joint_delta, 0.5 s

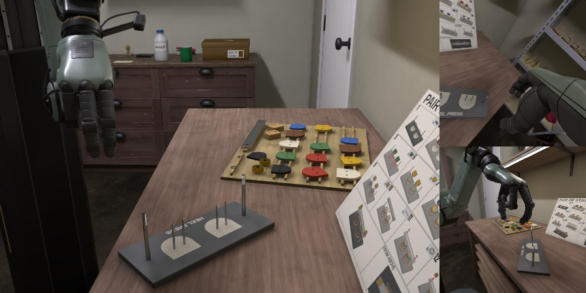R joints 23 4 139 -11 -106 11, 464 -188 223, 0 -1 -100, 76 -65 1, 67, tips 20 13 149, 30 99 150, 8 99 150, -14 48 80. Torso joints 715. Base. Camera 1021 -597 452, -57 74 -35, 80 60 -2

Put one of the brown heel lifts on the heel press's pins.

R295479476419517611501t500500500i500500500m500499500r500500500 B500500500
